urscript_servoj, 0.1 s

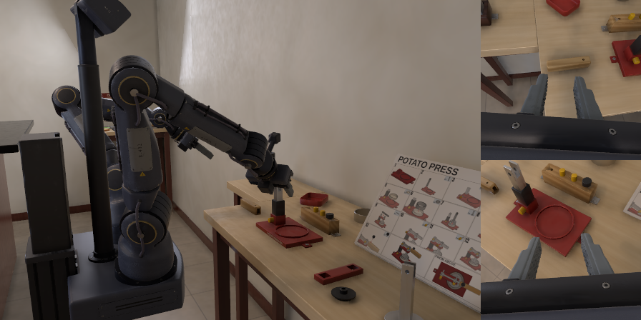R joints 23 -5 15 125 41 30 96, 434 -189 187, 61 47 -64, 61 -79 0, 48. L joints -29 -28 -26 131 145 -29 4, 385 267 220, 75 -16 -64, -21 -98 0, 31. Torso joints 521. Base. Camera -109 -1171 500, 39 90 -20, 92 -40 -2
servoj([0.4059, -0.0898, 0.2563, 2.1826, 0.7178, 0.5154, 1.6772]) # right
rq_move(143) # right
servoj([-0.5091, -0.4923, -0.4530, 2.2949, 2.5229, -0.5040, 0.0700]) # left
rq_move(182) # left
set_torso([0.521])
set_base([0.000, 0.000, 0.0000])

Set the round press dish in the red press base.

servoj([0.4861, -0.2927, 0.2580, 2.2633, 0.6490, 0.4773, 1.9024]) # right
servoj([-0.5078, -0.4930, -0.4516, 2.2954, 2.5220, -0.5037, 0.0708]) # left
set_base([0.000, 0.000, -0.0001])
